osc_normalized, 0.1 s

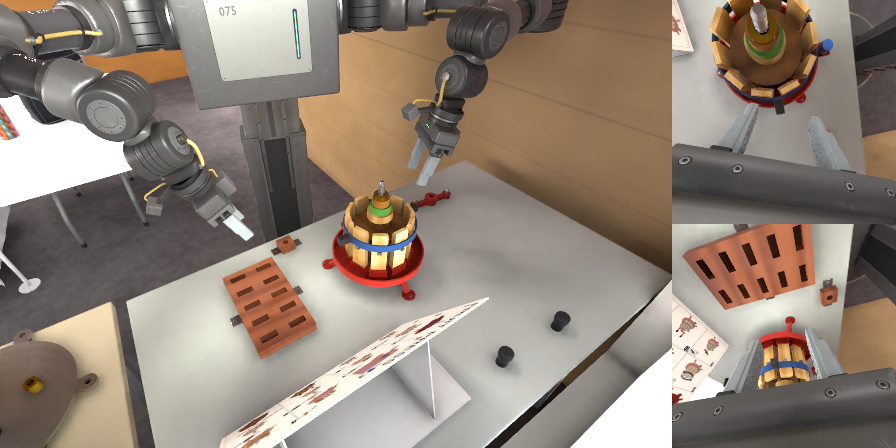R 458 -112 223, -11 41 -91, -97 -26 0, 50. L 401 285 237, -3 -28 -96, -99 12 0, 60. Base. Camera 1011 -44 669, -74 16 -65, 24 97 -3

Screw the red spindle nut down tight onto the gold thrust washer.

[0.000, 0.000, 0.000, 0.000, 0.000, 0.000, 0.09, -0.080, 0.114, -0.105, 0.010, 0.000, 0.052, -0.08, 0.000, 0.000, 0.000]
